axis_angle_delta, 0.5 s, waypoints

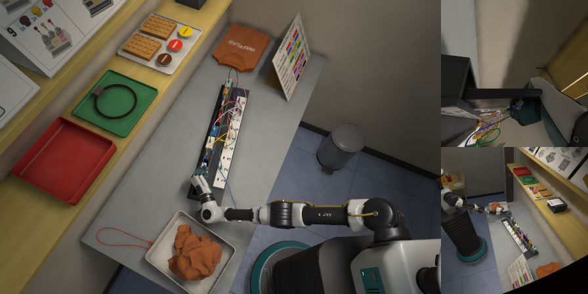R 540 -511 141, -31 -91 -27, 79 -41 46, 0, tips 8 36 124, 17 49 125, 6 45 62, -10 43 56, -22 42 51. Base. Camera 511 -7 1352, -4 -45 -89, -100 5 2

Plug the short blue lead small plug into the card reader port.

position: 0.7 -0.3 -0.6; rotation: 0.82 0.37 0.43 0.3; thumb: 0.9 1.7 -0.5; index: 0.3 -1.4 -0.6; middle: 0.0 0.0 0.0; ring: 0.0 0.0 0.0; little: 0.0 0.0 0.0
base: 0.1 0.0 0.1
